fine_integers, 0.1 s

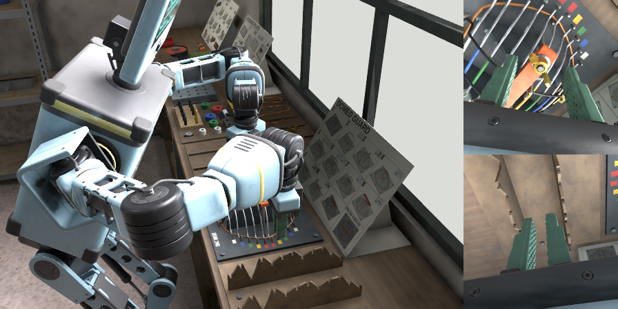R 485 -245 196, 0 0 -100, -30 95 0, 13. L 394 132 135, 0 0 -100, 72 70 0, 51. Base. Camera 464 -1029 868, -8 85 -52, 100 8 -4
48536,-24496,19588,-4813,31006,-41,1290,39371,13243,13495,-12243,-28924,40,5094,0,0,0

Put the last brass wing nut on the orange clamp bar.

48559,-24497,19576,-4802,31009,-40,1290,39370,13241,13596,-12290,-28902,38,5504,-5,-1,0
